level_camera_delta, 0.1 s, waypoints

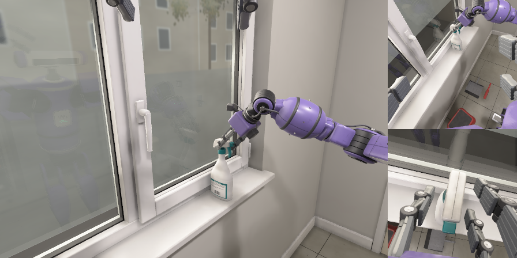R 119 340 918, -47 76 46, 70 0 72, 56. L -11 -56 327, 14 55 82, 99 -5 -14, 128. Camera 1527, -1 29 96, 100 2 0

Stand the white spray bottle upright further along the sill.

R497504503501499500500 L500500499
